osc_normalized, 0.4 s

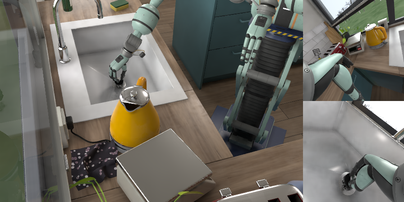R 423 -674 38, 0 -1 -100, 88 -47 0, 11, tips 15 33 124, 22 59 125, 4 58 125, -13 53 122. L 448 -71 451, 0 0 -100, -100 0 0, 96, tips 15 12 123, 21 -106 124, 4 -106 125, -13 -107 122. Camera 1507 45 1158, -64 -31 -70, -46 89 2

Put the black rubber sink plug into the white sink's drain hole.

[-0.006, 0.000, -0.062, 0.000, 0.000, 0.000, 1.00, 0.000, 0.000, 0.000, 0.000, 0.000, 0.000, 0.000, 0.000, 0.000, 0.000, 0.000, 0.000, 0.000, 0.000, 0.000, 0.000, 0.000, 0.000, -1.00, 0.000, 0.000, 0.000, 0.000, 0.000, 0.000, 0.000, 0.000, 0.000, 0.000, 0.000, 0.000]
